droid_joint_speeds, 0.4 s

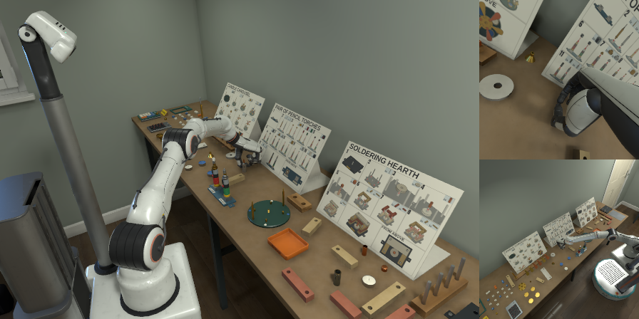R joints -57 60 50 -53 59 55, 587 647 1, 0 1 -100, 99 10 0, 0, tips 24 51 154, 26 79 156, 9 62 103, -14 57 92, -30 56 83. Torso joints 457. Base. Camera 153 -734 827, 24 85 -48, 95 -30 -7

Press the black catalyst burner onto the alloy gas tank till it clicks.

[0.00, -0.04, -0.02, 0.01, 0.06, -0.07, 1.00, 0.001, 0.007, -0.002, 0.002, -0.003, 0.000, 0.000, 0.001, -0.010, 0.000, 0.000, -0.009, 0.001, 0.003, -0.008, 0.000, 0.000, 0.000, 0.000]
